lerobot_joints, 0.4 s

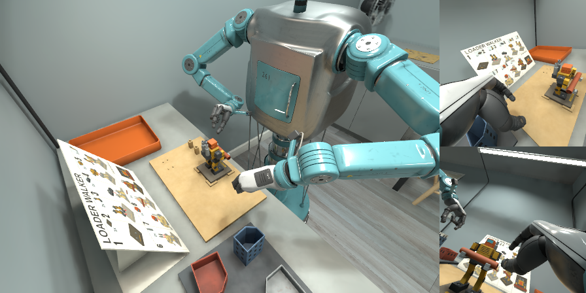R joints 53 44 -122 123 96 87 -51, 353 -80 941, 77 52 -38, 45 -1 89, 13, tips 15 27 124, 15 67 126, 7 43 72. L joints 67 69 -71 110 95 -43 16, 463 220 971, -19 -42 -89, -91 42 0, 25, tips 15 -19 124, 15 -74 125, 7 -44 74. Torso joints 324. Base. Camera 736 489 1465, -42 -61 -67, -80 60 -4
{"right_j1.pos": 52.5, "right_j2.pos": 44.1, "right_j3.pos": -122.4, "right_j4.pos": 123.4, "right_j5.pos": 96.0, "right_j6.pos": 86.7, "right_j7.pos": -51.4, "right_grip.pos": 14, "right_thumb_x.pos": 15.2, "right_thumb_y.pos": 26.8, "right_thumb_z.pos": 124.5, "right_index_x.pos": 15.2, "right_index_y.pos": 67.0, "right_index_z.pos": 125.8, "right_middle_x.pos": 6.5, "right_middle_y.pos": 43.3, "right_middle_z.pos": 72.0, "left_j1.pos": 66.7, "left_j2.pos": 69.2, "left_j3.pos": -70.8, "left_j4.pos": 110.0, "left_j5.pos": 94.7, "left_j6.pos": -42.9, "left_j7.pos": 16.2, "left_grip.pos": 26, "left_thumb_x.pos": 14.8, "left_thumb_y.pos": -19.4, "left_thumb_z.pos": 124.1, "left_index_x.pos": 15.1, "left_index_y.pos": -74.3, "left_index_z.pos": 125.4, "left_middle_x.pos": 6.7, "left_middle_y.pos": -43.6, "left_middle_z.pos": 74.0, "t1.pos": 324.4, "forward.pos": 0.0, "left.pos": 0.0, "turn_left.pos": 0.0}

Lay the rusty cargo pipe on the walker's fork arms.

{"right_j1.pos": 53.0, "right_j2.pos": 56.7, "right_j3.pos": -122.2, "right_j4.pos": 126.4, "right_j5.pos": 90.1, "right_j6.pos": 82.3, "right_j7.pos": -43.8, "right_grip.pos": 14, "right_thumb_x.pos": 15.0, "right_thumb_y.pos": 26.9, "right_thumb_z.pos": 124.4, "right_index_x.pos": 15.5, "right_index_y.pos": 66.9, "right_index_z.pos": 125.7, "right_middle_x.pos": 6.5, "right_middle_y.pos": 43.3, "right_middle_z.pos": 74.0, "left_j1.pos": 66.8, "left_j2.pos": 69.2, "left_j3.pos": -70.7, "left_j4.pos": 110.0, "left_j5.pos": 94.8, "left_j6.pos": -43.0, "left_j7.pos": 16.2, "left_grip.pos": 26, "left_thumb_x.pos": 14.9, "left_thumb_y.pos": -19.1, "left_thumb_z.pos": 124.1, "left_index_x.pos": 15.2, "left_index_y.pos": -74.4, "left_index_z.pos": 125.4, "left_middle_x.pos": 6.6, "left_middle_y.pos": -43.8, "left_middle_z.pos": 73.5, "t1.pos": 324.1, "forward.pos": 0.0, "left.pos": -0.1, "turn_left.pos": 0.0}
